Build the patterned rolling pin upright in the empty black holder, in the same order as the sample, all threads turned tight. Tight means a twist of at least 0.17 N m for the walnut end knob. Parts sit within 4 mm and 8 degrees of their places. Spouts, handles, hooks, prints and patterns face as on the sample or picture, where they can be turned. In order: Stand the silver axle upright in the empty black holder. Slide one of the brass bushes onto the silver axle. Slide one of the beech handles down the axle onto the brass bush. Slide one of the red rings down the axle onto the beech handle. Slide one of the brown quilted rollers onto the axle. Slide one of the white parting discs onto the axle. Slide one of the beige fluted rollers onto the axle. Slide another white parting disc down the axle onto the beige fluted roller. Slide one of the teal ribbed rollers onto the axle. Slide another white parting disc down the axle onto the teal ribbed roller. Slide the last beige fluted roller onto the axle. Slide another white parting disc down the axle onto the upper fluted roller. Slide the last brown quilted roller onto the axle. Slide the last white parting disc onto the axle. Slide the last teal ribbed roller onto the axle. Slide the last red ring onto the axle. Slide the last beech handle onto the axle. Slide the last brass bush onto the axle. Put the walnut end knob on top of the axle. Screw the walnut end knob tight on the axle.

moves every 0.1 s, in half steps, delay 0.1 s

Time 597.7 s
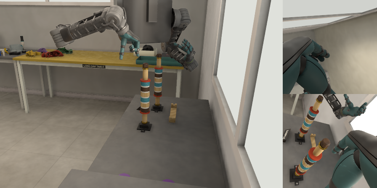C520 R488557552500600500571500570071t515488623i516604624m506544574r490540566e399536570 L561549624423437490464529589096t515512623i521394624m504394625r487393622e555569730

hold
hold
hold
hold
hold
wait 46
done
